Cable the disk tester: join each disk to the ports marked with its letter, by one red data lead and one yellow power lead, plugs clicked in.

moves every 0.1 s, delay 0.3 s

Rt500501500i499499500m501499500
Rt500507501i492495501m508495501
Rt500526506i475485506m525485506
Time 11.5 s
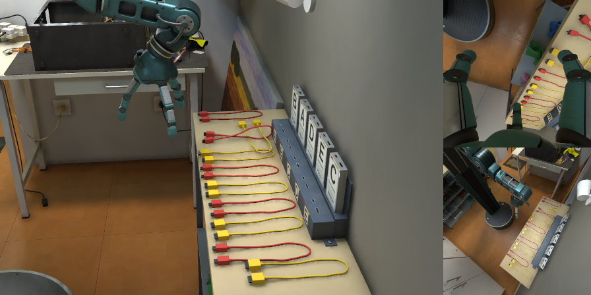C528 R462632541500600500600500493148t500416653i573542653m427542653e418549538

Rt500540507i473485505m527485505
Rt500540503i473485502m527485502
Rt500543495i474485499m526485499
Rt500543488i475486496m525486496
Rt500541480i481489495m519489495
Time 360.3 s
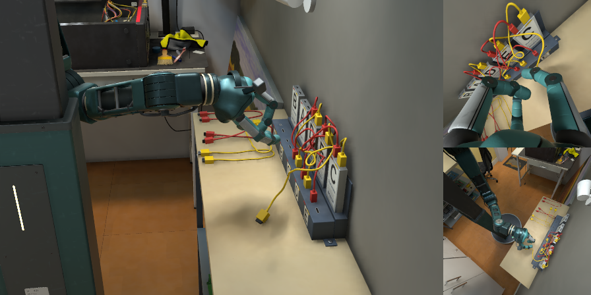C528 R522621499571570509437569465022t500515619i516509652m478513652e414607517

R480513513488492512500
R488508509490493511500
R493505506492494509500
hold
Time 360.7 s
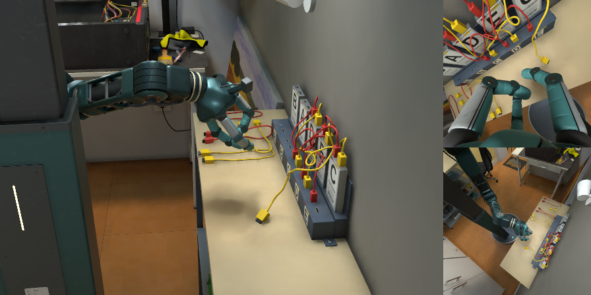C528 R510629506557582502432549446022t500515620i516509652m478513652e408609521

hold
R499499500500500500500
hold
R500500500
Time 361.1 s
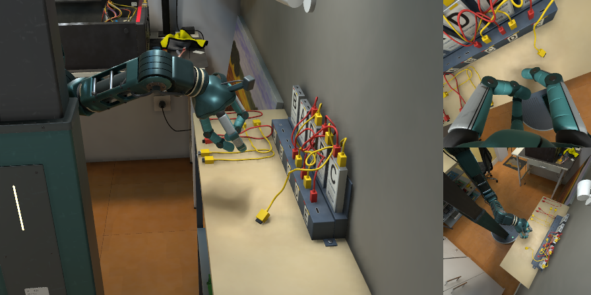C528 R507632508549587498431537437022t500515619i516509652m478513652e409609521

B499500500
B490500500
B475500500
B461500500
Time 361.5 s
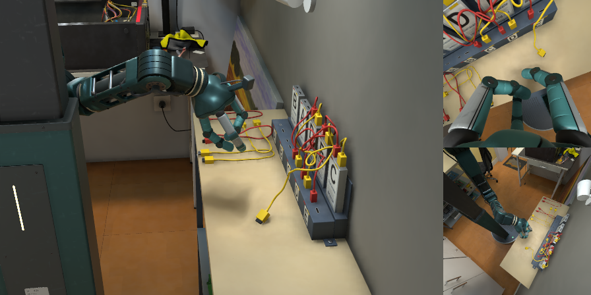C528 R507631508549587498431537437022t500515620i516509652m478513652e409609521

B454500500
B455500500
B465500500
B483500500
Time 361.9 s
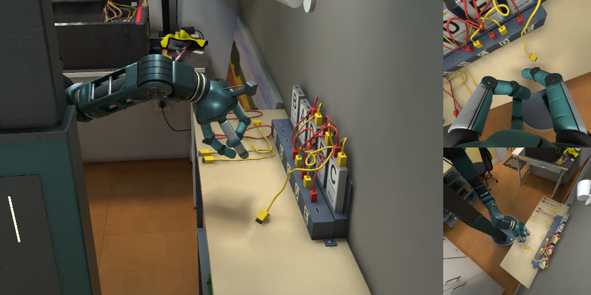C528 R508631497549587498431536437022t500515619i516509652m478513652e410609513

hold
hold
hold
hold
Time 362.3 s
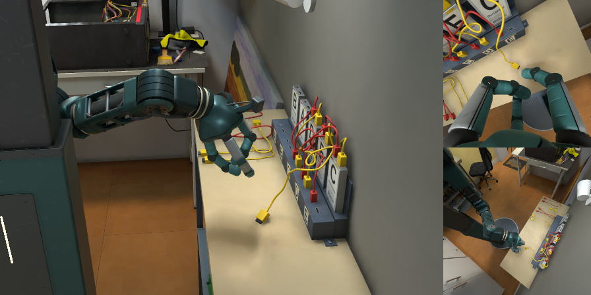C528 R510632483549587499431537437022t500515620i516509652m478513652e412609498

hold
hold
hold
hold
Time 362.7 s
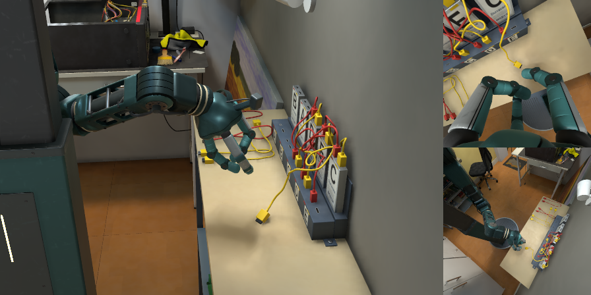C528 R510631485549587498431537437022t500515619i516509652m478513652e411609499

hold
hold
R502505498501500503500
R504511499502499507500
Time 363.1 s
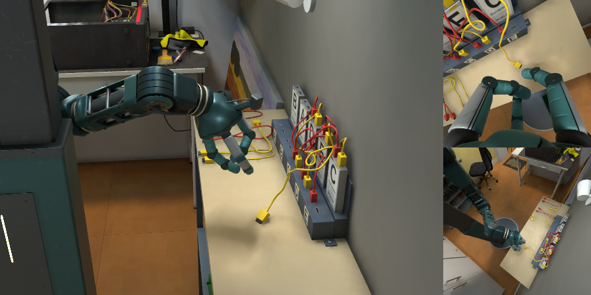C528 R510631485549587498431537437022t500515620i516509652m478513652e411609498

R507522498502498511500
R511531496502498513500
R514536498503499514500
R515536501503499514500
